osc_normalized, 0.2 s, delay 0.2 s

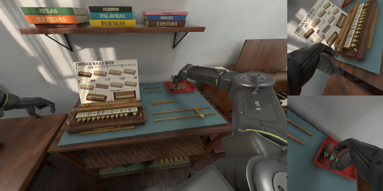R 613 -525 87, 4 -2 -100, 90 -44 4, 32, tips 12 18 104, 20 62 105, 5 62 105, -8 34 51, -18 33 46. L 593 272 152, 0 0 -100, -60 80 0, 32, tips 12 -17 104, 20 -62 105, 5 -61 105, -8 -34 55, -18 -32 50. Base. Head -24 40. Camera 133 -34 518, 70 -31 -64, -41 -91 0

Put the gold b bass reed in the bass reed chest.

[-0.376, -0.002, 0.002, 0.000, 0.007, 0.054, 0.20, 0.000, 0.000, 0.000, 0.000, 0.000, 0.000, 0.000, 0.000, 0.000, 0.000, 0.000, 0.000, 0.000, 0.000, 0.000, -0.001, -0.002, 0.001, 0.000, 0.000, 0.000, 0.22, 0.000, 0.000, 0.000, 0.000, 0.000, 0.000, 0.000, 0.000, 0.000, 0.000, 0.000, 0.000, 0.000, 0.000, 0.000, 0.000, 0.000, 0.000, 0.000, 0.000]
